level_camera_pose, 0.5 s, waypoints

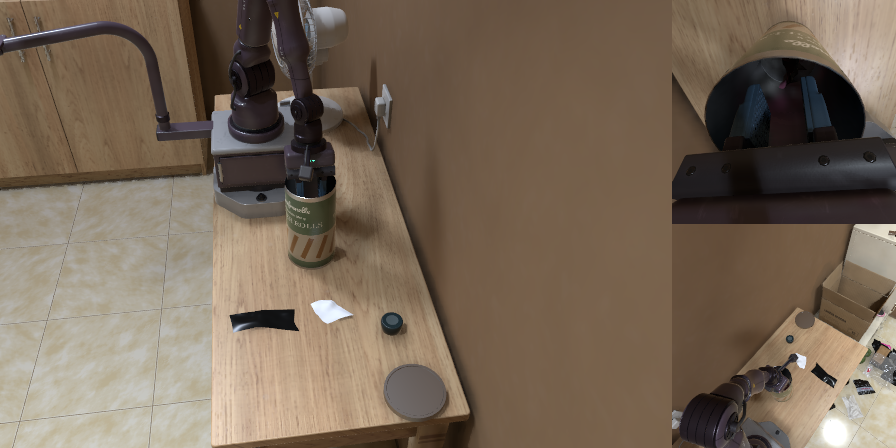R -39 772 950, 4 98 -21, -99 0 -17, 32. Camera 941, 1 67 74, 100 -2 0
R490693487504598479401500483032

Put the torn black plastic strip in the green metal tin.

R488670485503597478401500483032
